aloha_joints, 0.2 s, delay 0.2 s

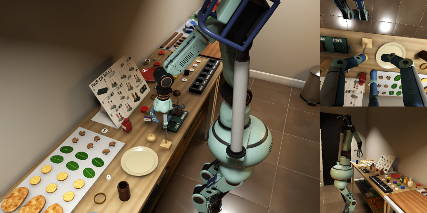R joints -40 2 126 -5 46 -20, 268 225 206, 0 1 -100, 45 89 1, 42, tips 0 -29 146, 25 14 146, -26 15 146. Torso joints 294. Base. Camera -110 1127 1088, 31 -71 -63, -92 -39 -1
[-0.697, 0.042, 2.199, -0.095, 0.809, -0.347, 0.30, 0.000, -0.029, 0.146, 0.025, 0.014, 0.146, -0.026, 0.015, 0.146, 0.294, 0.000, 0.000, 0.000]

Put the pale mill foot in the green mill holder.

[-0.626, 0.036, 2.292, -0.095, 0.719, -0.327, 0.30, 0.000, -0.029, 0.146, 0.025, 0.014, 0.147, -0.026, 0.015, 0.146, 0.294, 0.000, 0.000, 0.000]
